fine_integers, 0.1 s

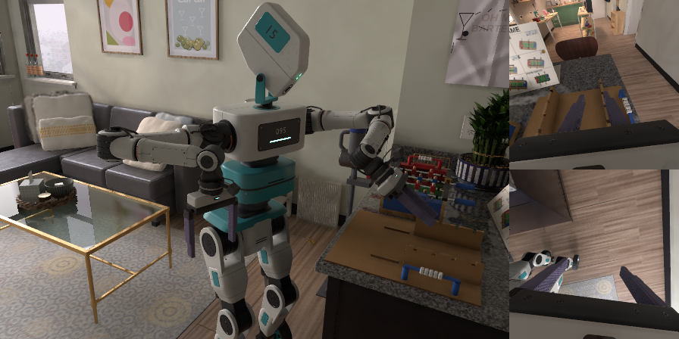R 287 -389 78, 0 0 -100, 0 -100 0, 128. L 669 104 162, 77 29 -57, 35 -94 -1, 45. Base. Camera 1098 -936 655, -71 62 -34, 65 76 2
28716,-38918,7807,31396,2,1,12800,66940,10362,16165,-26043,-4664,-13537,4450,0,0,0

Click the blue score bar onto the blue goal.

28733,-38905,7795,31415,2,-1,12800,69433,5772,15859,-26071,-4581,-13653,4450,0,-1,-4
